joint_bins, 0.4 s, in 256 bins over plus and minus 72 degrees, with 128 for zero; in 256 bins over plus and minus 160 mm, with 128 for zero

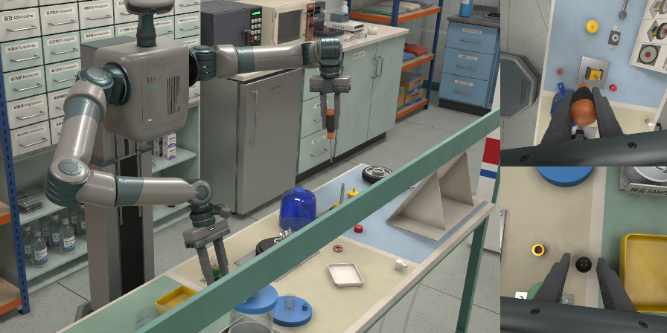R joints 66 50 -88 112 -130 73 71, 613 -272 38, 34 -2 -94, -6 -100 0, 44. L joints 91 62 -74 114 -88 103 163, 548 367 318, 10 2 -100, 93 35 10, 29. Torso joints 734. Base. Camera 1623 -1442 1020, -57 73 -38, 78 63 3

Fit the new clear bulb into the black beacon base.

131 131 130 136 131 133 129 88 128 128 128 128 128 128 128 38 128 128 128 128
